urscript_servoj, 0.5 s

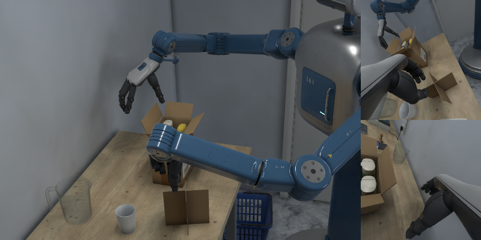R joints 36 73 -21 115 64 -77 31, 681 -493 231, 0 0 -100, 100 0 0, 136, tips 21 -15 175, 30 148 177, 6 149 178, -18 150 173, -40 147 146. L joints 71 17 -54 66 96 -96 -69, 787 17 184, -1 0 -100, 42 91 -1, 29, tips 22 -41 176, 34 -92 178, 9 -92 177, -14 -57 94, -30 -56 85. Torso joints 446. Camera 1319 1248 1165, -37 -79 -48, -89 44 -5
servoj([0.6210, 1.2719, -0.3747, 2.0021, 1.1214, -1.3507, 0.5334]) # right
rq_move(0) # right
set_thumb([0.021, -0.015, 0.175]) # right
set_index([0.030, 0.148, 0.177]) # right
set_middle([0.006, 0.149, 0.178]) # right
set_ring([-0.018, 0.150, 0.173]) # right
set_little([-0.040, 0.147, 0.146]) # right
servoj([1.2438, 0.2914, -0.9505, 1.1494, 1.6818, -1.6801, -1.1975]) # left
rq_move(200) # left
set_thumb([0.022, -0.041, 0.176]) # left
set_index([0.034, -0.092, 0.178]) # left
set_middle([0.009, -0.092, 0.177]) # left
set_ring([-0.014, -0.057, 0.094]) # left
set_little([-0.030, -0.056, 0.085]) # left
set_torso([0.446])

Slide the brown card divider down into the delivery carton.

servoj([0.6198, 1.2721, -0.3749, 2.0024, 1.1208, -1.3494, 0.5338]) # right
servoj([1.2053, 0.2993, -0.9551, 1.1558, 1.6658, -1.6592, -1.2088]) # left
rq_move(228) # left
set_thumb([0.021, -0.050, 0.176]) # left
set_index([0.034, -0.084, 0.178]) # left
set_middle([0.009, -0.084, 0.178]) # left
set_ring([-0.014, -0.057, 0.095]) # left
set_little([-0.030, -0.055, 0.085]) # left
